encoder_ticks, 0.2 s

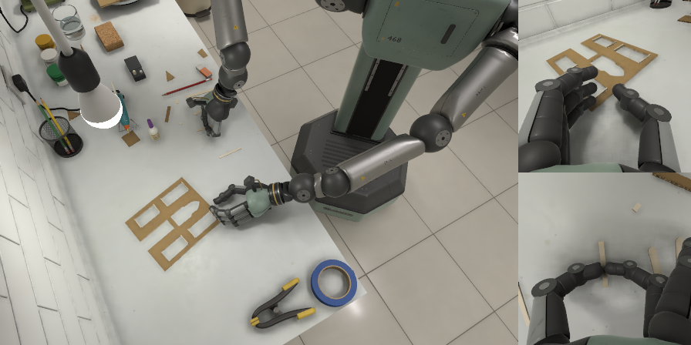R joints -23 125 -12 128 -47 -20 -84, 389 -525 2, 21 -36 -91, -78 -62 6, 1, tips 0 -11 128, 23 97 134, 0 7 131, -23 103 129. L joints 56 -20 -61 39 -22 -2 114, 639 -393 34, 35 -88 -32, -93 -30 -21, 20, tips 0 20 145, 23 -18 147, 0 -18 147, -23 -18 147. Torso joints 570. Camera 972 -197 962, -44 -12 -89, -28 96 1
1783,3467,1911,3507,1513,1823,1089,1,0,-11,128,23,97,134,0,7,131,-23,103,129,2684,1818,1352,2490,1797,2023,3340,20,0,20,145,23,-18,147,0,-18,147,-23,-18,147,570

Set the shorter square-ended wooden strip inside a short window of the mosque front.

1719,3473,1942,3547,1494,1680,1167,0,0,-11,128,23,97,133,0,6,130,-23,97,133,2687,1812,1352,2471,1792,2029,3342,20,0,19,145,23,-18,147,0,-18,147,-23,-18,147,569
